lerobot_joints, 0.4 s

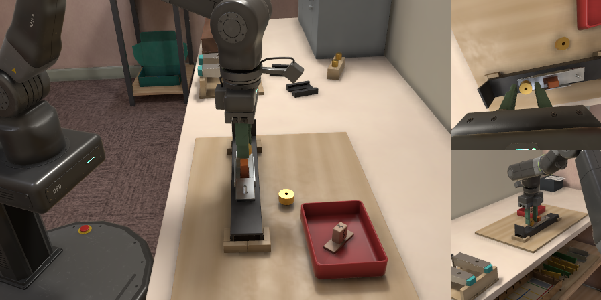R joints -2 43 65 0 72 -12, 647 -45 72, 0 0 -100, 24 -97 0, 35. Torso joints 344. Camera 889 -666 482, -35 77 -53, 92 38 -6
{"j1.pos": -2.0, "j2.pos": 42.9, "j3.pos": 64.7, "j4.pos": 0.0, "j5.pos": 72.4, "j6.pos": -12.1, "grip.pos": 32, "t1.pos": 343.8}

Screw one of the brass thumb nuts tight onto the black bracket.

{"j1.pos": -2.0, "j2.pos": 42.9, "j3.pos": 64.7, "j4.pos": 0.0, "j5.pos": 72.4, "j6.pos": -12.0, "grip.pos": 0, "t1.pos": 343.8}
